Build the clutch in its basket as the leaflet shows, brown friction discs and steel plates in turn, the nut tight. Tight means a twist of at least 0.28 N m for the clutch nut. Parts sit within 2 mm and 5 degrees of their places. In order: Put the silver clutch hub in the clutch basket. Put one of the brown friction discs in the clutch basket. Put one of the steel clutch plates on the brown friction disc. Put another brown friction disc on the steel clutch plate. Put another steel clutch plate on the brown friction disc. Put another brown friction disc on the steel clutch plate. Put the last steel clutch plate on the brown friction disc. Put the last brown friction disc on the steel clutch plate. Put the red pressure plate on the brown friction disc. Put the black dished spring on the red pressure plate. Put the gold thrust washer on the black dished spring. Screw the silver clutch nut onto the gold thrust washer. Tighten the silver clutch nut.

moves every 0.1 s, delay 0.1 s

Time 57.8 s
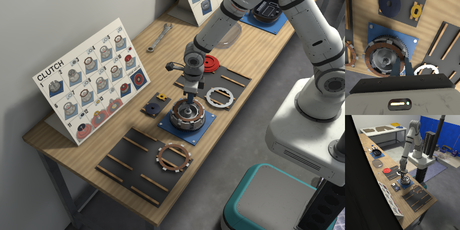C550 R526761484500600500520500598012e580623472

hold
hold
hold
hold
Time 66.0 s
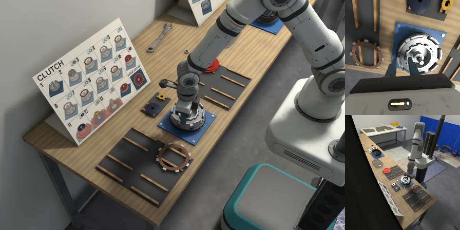C550 R519760460500600500530500595030e577625459

R494490478500496500500
R493495476500496500500
R494499480500497500500
R496501484500497500500
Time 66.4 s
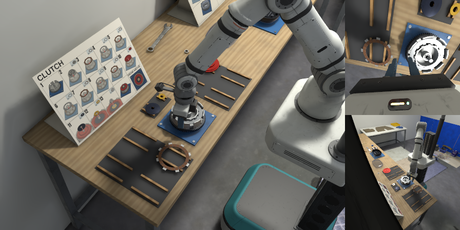C550 R516756452500600500525500597030e579624455

R496503484500497500500
R494512479500497500500
R493522476500497500500
R495529481
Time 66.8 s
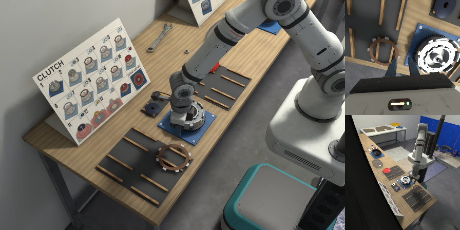C550 R513759445500600500521500598030e576626451

R498529490
R500523496
R501516498
R502508499
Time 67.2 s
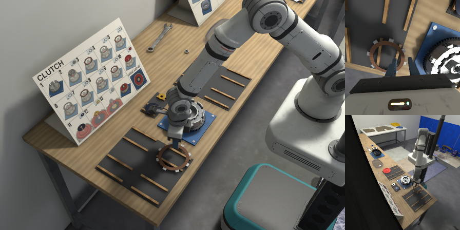C550 R511770441500600500520500598030e569634448

hold
hold
hold
R501504500
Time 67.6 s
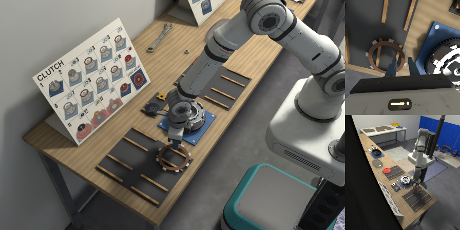C550 R511771441500600500520500598030e568635447

R501508501
R501510501
R501508500
R501505500
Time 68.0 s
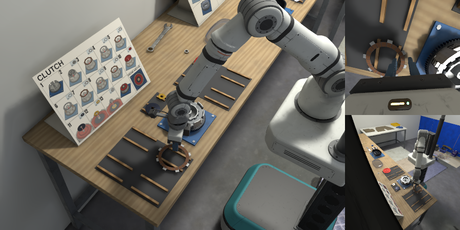C550 R511774441500600500520500598030e566637447

R501503500
hold
R502501500500500500470
hold
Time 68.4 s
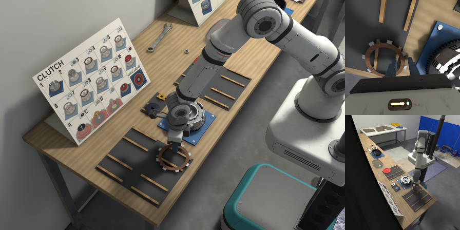C550 R511775441500600500520500598030e566637447

hold
hold
hold
R501501500
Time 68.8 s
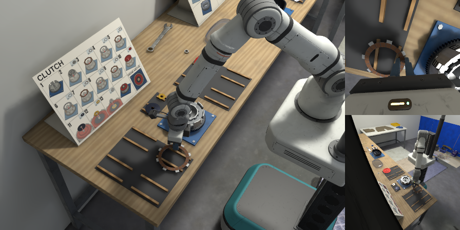C550 R511775441500600500520500598012e566637447

hold
hold
R501496500
R501488501
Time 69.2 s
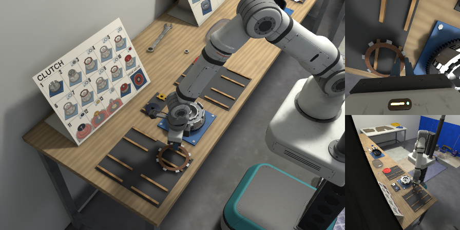C550 R511775441500600500520500598012e566637447

R502476502
R504466505
R507461514
R509462525
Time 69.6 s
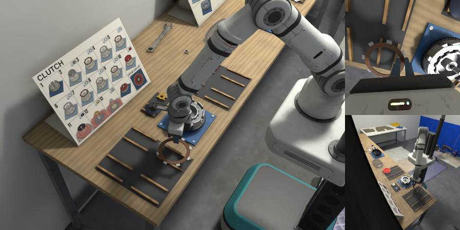C550 R512762444500600500520500598012e573629450

R511470536
R514480543
R515491547
R516497548
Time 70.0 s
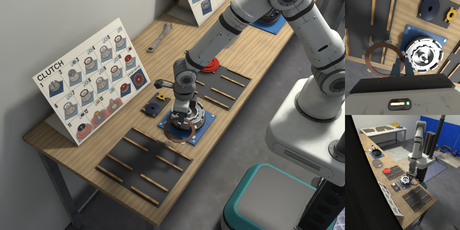C550 R517753458500600500520500598012e580623457

R515500546501501500500
R514500543
R512501536
R510501528
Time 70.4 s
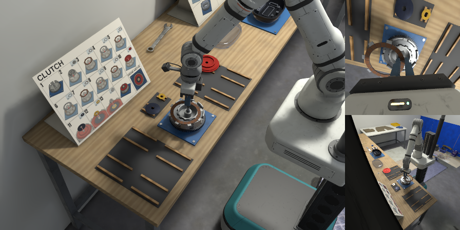C550 R523753476500600500521500598012e584620466

R507501519
R505500513
hold
R502500502
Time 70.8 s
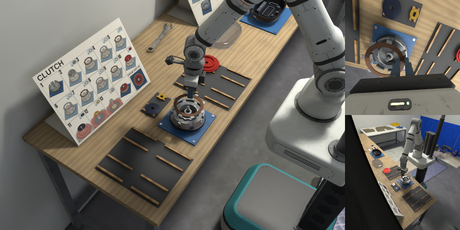C550 R525753484500600500521500598012e586619470

hold
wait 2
R502505499
R502510499
R501515499
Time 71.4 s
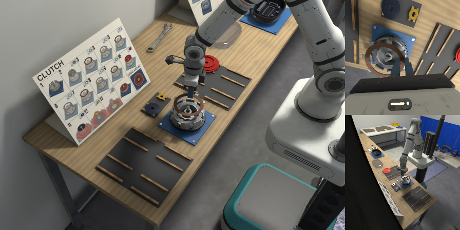C550 R526754484500600500521500598012e585619471

R501516500
R501514500
R502510500
R502506499
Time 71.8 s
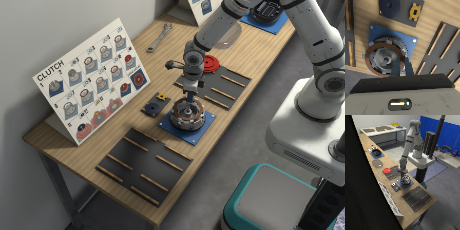C550 R525760484500600500521500598012e581623472

R502503499500500501518
hold
hold
R501500500
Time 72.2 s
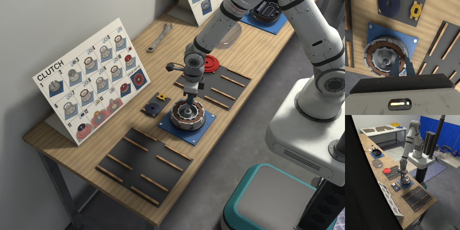C550 R526761484500600500521500598021e580623472

hold
hold
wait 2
R502495501500501500500
R503491504500503500500
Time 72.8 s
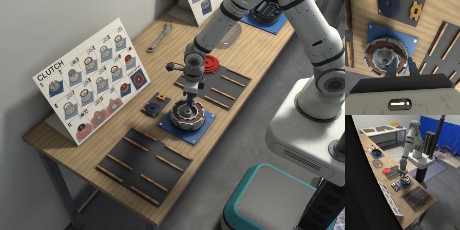C550 R526761484500600500521500598030e580623472

R506491514500505500500
R509495526500506500500
R512500539500508500500
R515504548500510500540
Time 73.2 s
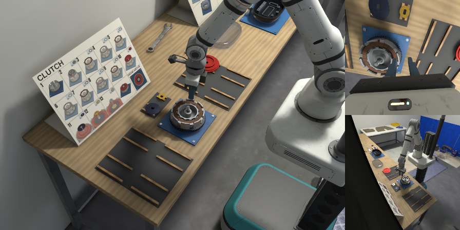C550 R528758491500600500528500596030e583621474

R516507551500511500540
R517508552500511500540
R517509552501511500540
R517509552501511500540
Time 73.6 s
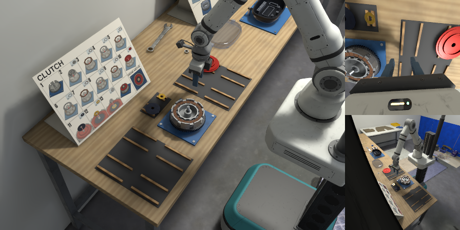C550 R535761512500600499543501590049e585623486

R516508552501511500500
R517509552500511500500
R516508550500511500500
R515508547501510500500
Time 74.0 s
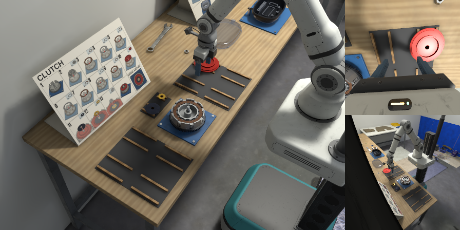C550 R542764534500600499557501582084e588626498

R513507540501508500500
R511506532501507500500
R508503522500505500500
R506502514500503500500
